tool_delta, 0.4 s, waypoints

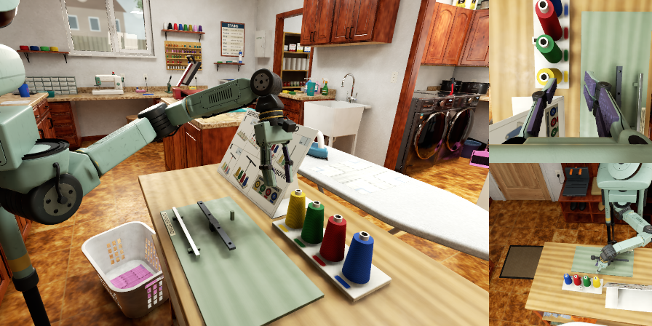R 99 280 632, 17 94 -31, -89 0 -46, 48. Base. Camera 448, 1 36 93, 100 -2 0

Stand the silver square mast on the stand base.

R470661488500457500480 B500500500
